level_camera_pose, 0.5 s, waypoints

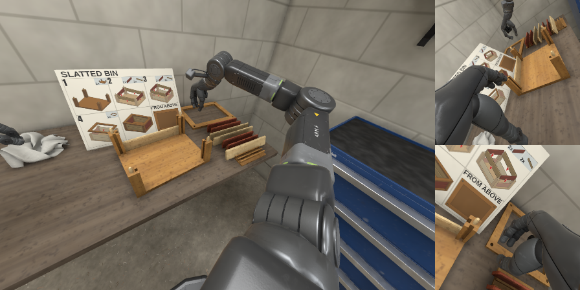R -50 310 611, 0 100 0, -59 0 81, 20, tips 15 29 125, 23 63 126, 6 64 125, -10 40 66, -21 39 60. L -422 262 189, 20 94 29, -53 35 -77, 96, tips 15 12 123, 21 -106 124, 4 -106 125, -13 -107 122, -28 -104 102. Base. Head -54 36. Camera 475, 9 65 75, 99 -13 0
R488578403500600500441500581020t500500500i500500500m500500500r500500500l500500500 L394565297520594529447535423096t500500500i500500500m500500500r500500500l500500500 B500500500 E500500

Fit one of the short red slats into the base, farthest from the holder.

R508582415500600501444499583016t500502500i500499500m500498500l500500501 L394566297 E501500
